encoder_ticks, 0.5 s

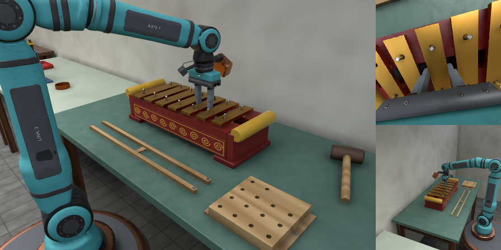R joints 10 -6 113 0 73 -14, 574 -90 891, 0 0 -100, -6 100 0, 44. Camera -94 -809 1280, 57 70 -43, 76 -65 -3
2162,1980,3336,2049,2877,1893,44

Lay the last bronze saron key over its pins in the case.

2162,1981,3336,2049,2876,1893,59
